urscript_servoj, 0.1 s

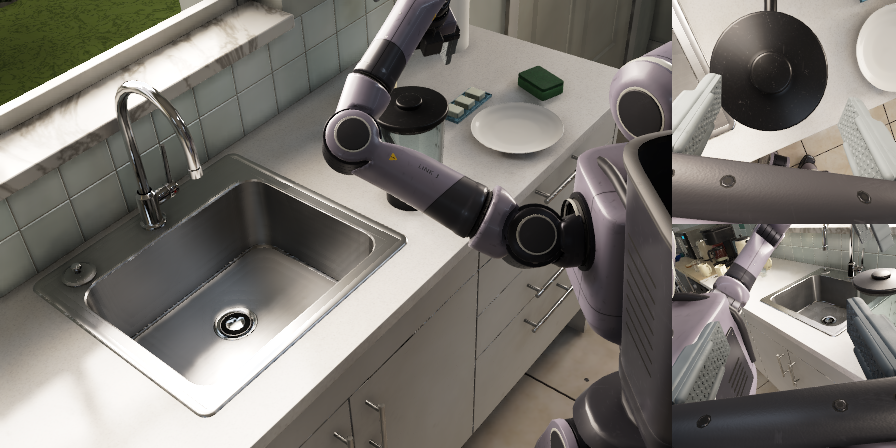R joints 62 29 -12 124 -63 70 -4, 291 -71 386, -13 99 -7, 99 13 -2, 94. L joints 135 59 -96 96 -82 102 48, 452 357 324, 42 7 -90, 22 -97 3, 94. Torso joints 374. Camera -871 529 1085, 76 0 -64, -7 -99 -8
servoj([1.0779, 0.5049, -0.2106, 2.1604, -1.0955, 1.2140, -0.0753]) # right
rq_move(0) # right
servoj([2.3600, 1.0346, -1.6841, 1.6675, -1.4267, 1.7804, 0.8443]) # left
rq_move(0) # left
set_torso([0.374])

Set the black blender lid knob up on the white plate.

servoj([1.0746, 0.5055, -0.2099, 2.1622, -1.0956, 1.2139, -0.0767]) # right
servoj([2.3970, 1.0344, -1.7406, 1.6580, -1.4431, 1.7840, 0.8613]) # left
